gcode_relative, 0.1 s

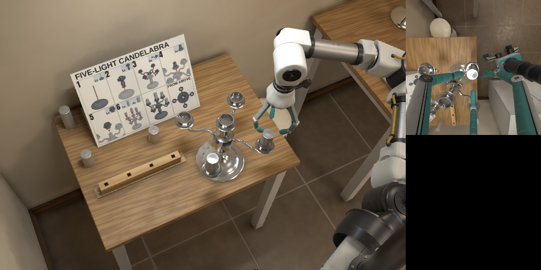R 426 -275 330, -1 0 -100, -62 78 1, 55, tips 0 -34 199, 30 17 199, -29 17 199. Base. Camera 100 443 1552, 32 -39 -86, -73 -69 4

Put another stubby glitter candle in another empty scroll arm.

G91 G1 X0.0 Y0.3 Z0.8 A0.0 B0.0 C0.0 S55.9
